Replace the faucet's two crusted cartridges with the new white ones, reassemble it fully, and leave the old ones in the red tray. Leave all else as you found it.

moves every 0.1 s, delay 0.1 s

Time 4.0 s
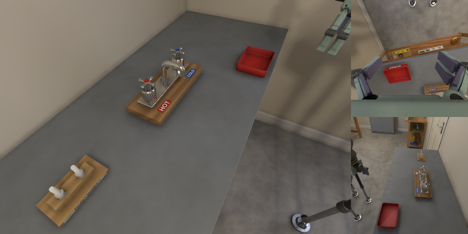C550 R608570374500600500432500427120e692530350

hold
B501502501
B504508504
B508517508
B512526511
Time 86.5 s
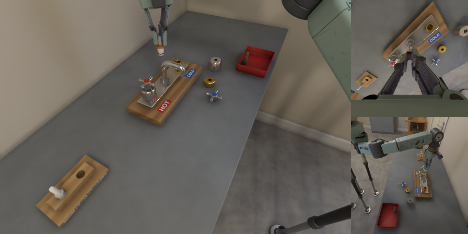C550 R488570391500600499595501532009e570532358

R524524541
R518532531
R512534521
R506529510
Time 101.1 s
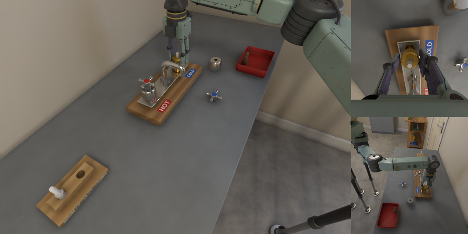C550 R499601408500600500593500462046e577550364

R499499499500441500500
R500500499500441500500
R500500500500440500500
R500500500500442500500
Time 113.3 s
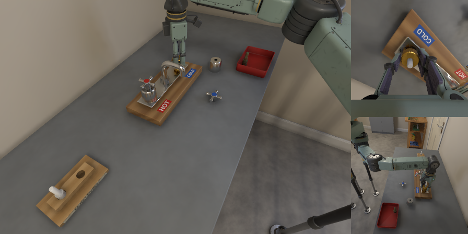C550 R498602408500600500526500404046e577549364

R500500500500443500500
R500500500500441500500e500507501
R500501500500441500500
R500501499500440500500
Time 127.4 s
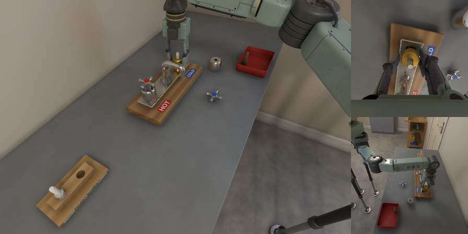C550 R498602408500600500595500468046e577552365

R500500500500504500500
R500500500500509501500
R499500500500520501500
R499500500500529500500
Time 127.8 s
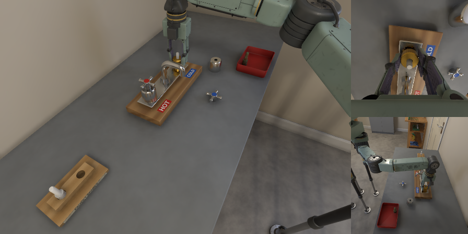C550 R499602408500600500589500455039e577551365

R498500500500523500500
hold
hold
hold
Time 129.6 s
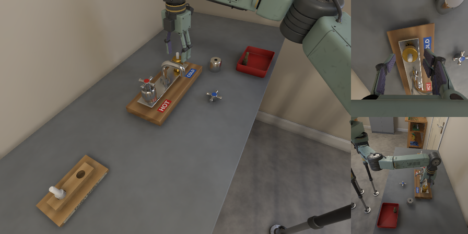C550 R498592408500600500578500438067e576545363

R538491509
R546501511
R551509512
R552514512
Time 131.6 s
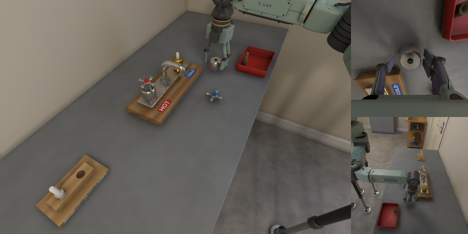C550 R537613418500600500578500438067e609557363

R500501500
hold
hold
R500500500500500500478
hold
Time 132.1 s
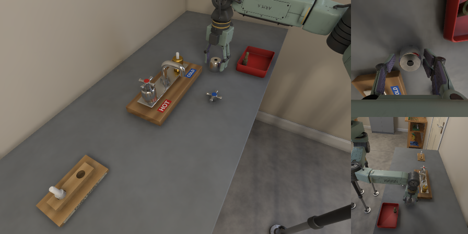C550 R538614418500600500578500438066e609557363

hold
hold
hold
hold
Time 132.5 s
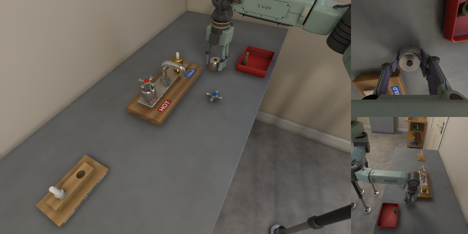C550 R538614418500600500578500438050e609557363

hold
R500500500500500500492
R500497500
R500491500
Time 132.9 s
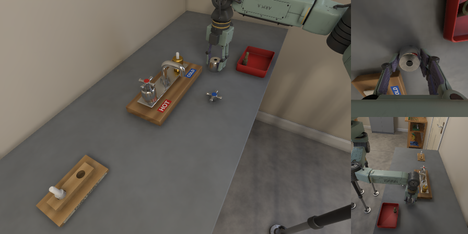C550 R538613418500600500578500438050e609557363

R498482499
R494472498
R486466496
R476464494
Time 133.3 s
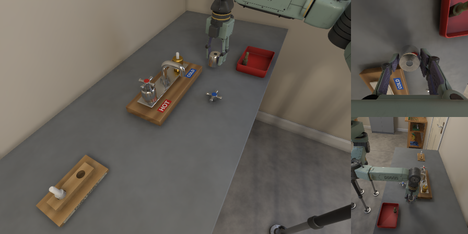C550 R535603417500600500578500438050e607551363

R467466492
R462471491
R459476490
R457480489
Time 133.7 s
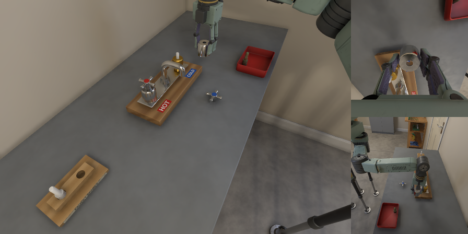C550 R520590413500600499578499438050e593545364

R457483490
R459487491
R465492492
R473498493
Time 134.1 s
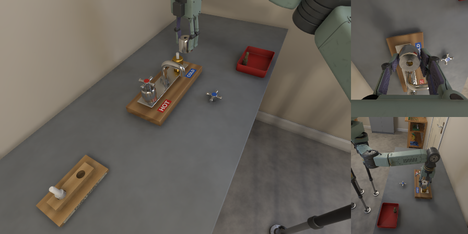C550 R503585409501600499578499438050e577542363

R484501496
hold
hold
hold
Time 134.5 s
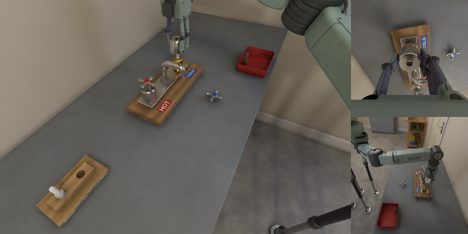C550 R499585408500600500578500438050e574542362

R501508500
R502516500
R502519500e505514504
R501519500e505512503
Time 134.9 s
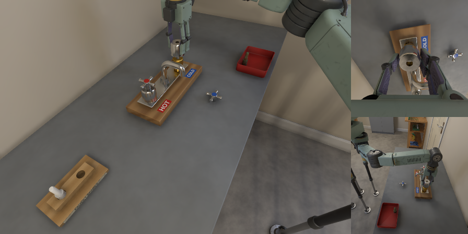C550 R499590408500600500578500438050e576545363

R500519500e505511502
R500518500
R499518500
R499517500
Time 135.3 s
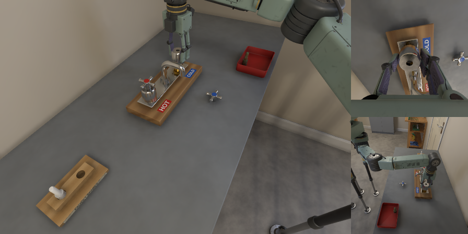C550 R499598408500600500578500438050e577549364

R500515500
R501512500
R500506500
R500502500
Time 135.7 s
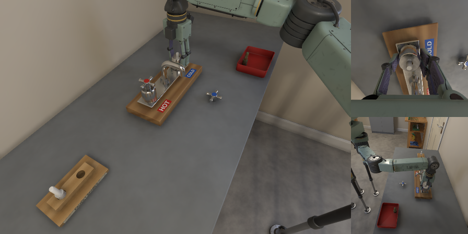C550 R499603408500600500578500438050e577552365

hold
hold
R500500500500500500513
hold
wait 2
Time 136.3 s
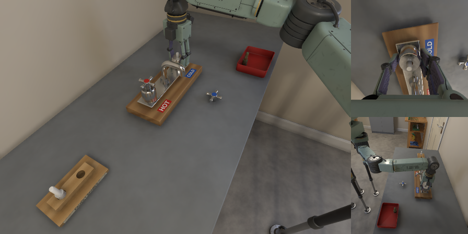C550 R499603408500600500578500438057e577552365

hold
hold
R500496500
R500488500
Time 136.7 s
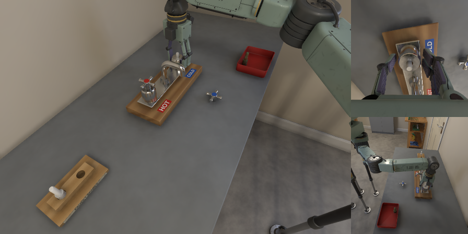C550 R499603408500600500578500438063e577551365

R500476500
R500465500
R504462495500496500500
R511466486500489500500
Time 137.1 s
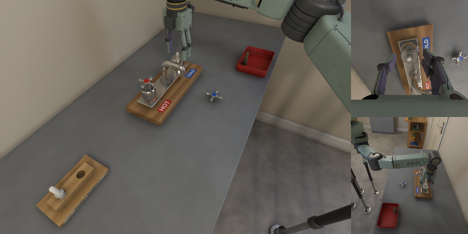C550 R499590407500600500579500439063e577545363

R521474477500483500500
R528482468500481500500
R533489463500480500500
R535495461499480500500e547493495
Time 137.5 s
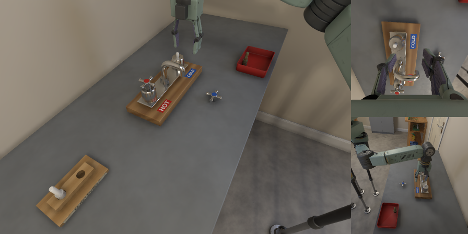C550 R510582395500600501592501462063e592541363

R535503460499479500500e547492492
R534511461499479500500e545498491
R532521463499480499500e540510493
R528531467498480499500
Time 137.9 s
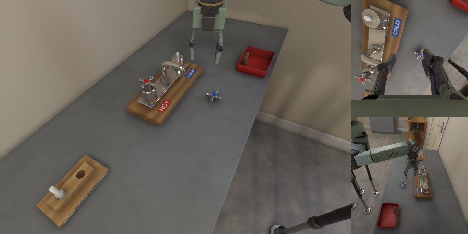C550 R524585379499600502600501491063e611540360

R522538475498480499500
R515541484499480500500
R508538490499482500500
R503530495499484500500
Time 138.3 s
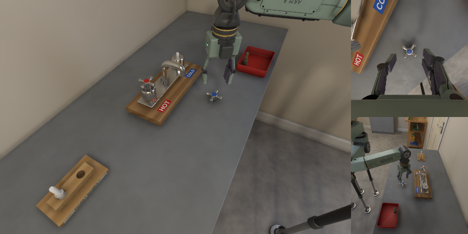C550 R531601371499600500598500519063e620550359

R501520498500489500500
R501509499500495500500
hold
hold
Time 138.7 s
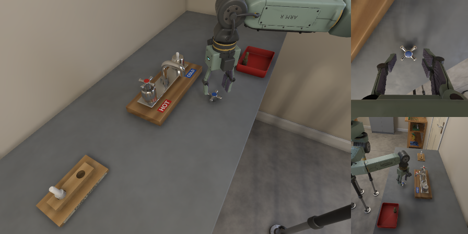C550 R532607371500600500596500529063e621553359

R499500501500500500500
R500503501500500500492
R500509501
R500515501
R500518500500501500500
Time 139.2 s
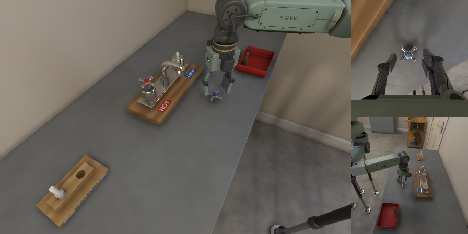C550 R531609371500600500596500529056e621555359

R500516500
R500512500
R500506500
hold
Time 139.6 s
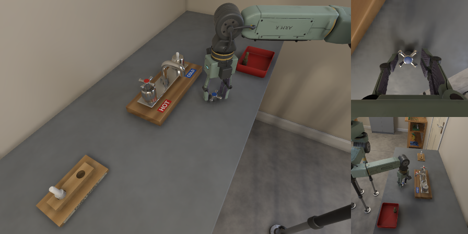C550 R531615371500600500596500528055e621557359

hold
hold
R500500500500500500470
hold
hold
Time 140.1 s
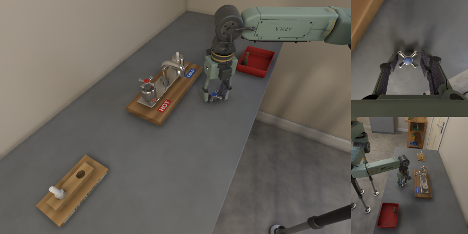C550 R531615371500600500596500528050e621557359

hold
hold
hold
hold
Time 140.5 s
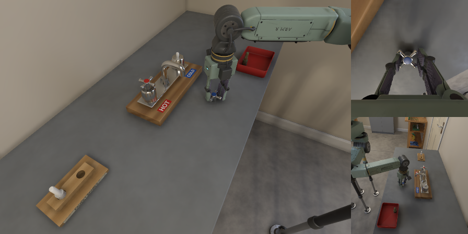C550 R531615371500600500596500528037e621557359

hold
hold
hold
R500497500
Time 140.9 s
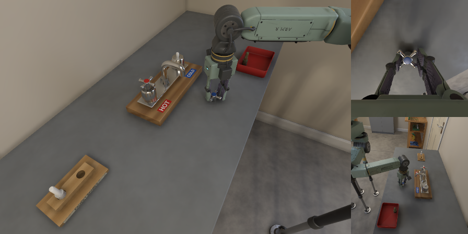C550 R531615371500600500596500528036e621557359

R500491500
R498481503
R494470508
R486463516
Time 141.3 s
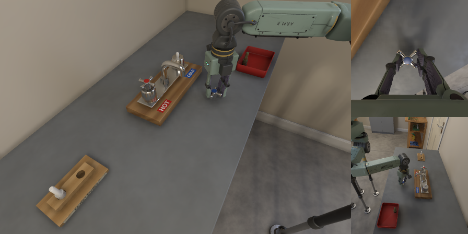C550 R530608372499600500596500528036e620553360

R478463525
R472467532500499500500
R469471537
R467477539
